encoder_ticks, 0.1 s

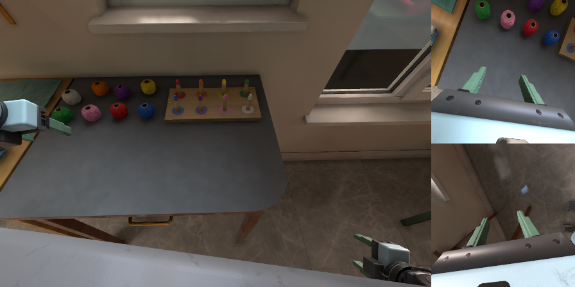R joints 88 84 -121 132 -2 -47 5, 311 -376 656, 49 0 -87, -87 1 -49, 60. L joints 123 91 -90 134 -110 79 62, 424 424 913, 41 12 -90, 30 -95 1, 72. Torso joints 361. Base. Head 7 54. Camera 200 9 1252, 58 7 -81, 12 -99 0
3052,3008,675,3550,2022,1517,2106,60,3442,3087,1022,3572,792,2944,2753,72,361,0,0,2048,2126,2667

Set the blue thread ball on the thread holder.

3051,3008,675,3550,2021,1517,2107,60,3442,3088,1022,3573,792,2944,2754,72,361,3,-1,2045,2126,2668
